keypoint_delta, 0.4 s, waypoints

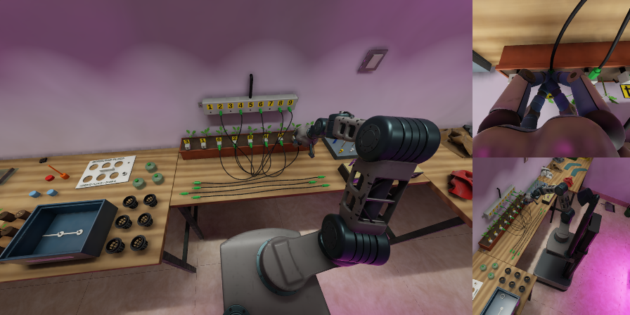R 338 599 629, -3 81 59, -73 -42 54, 0, tips 0 -13 159, 13 0 159, 0 -3 152, -11 0 158. Base. Head -8 50. Camera 726, 0 77 64, 100 0 0

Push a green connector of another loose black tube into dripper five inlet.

R500501497516507491484489513t500489498i510500498m500527506r488500499 B500500500
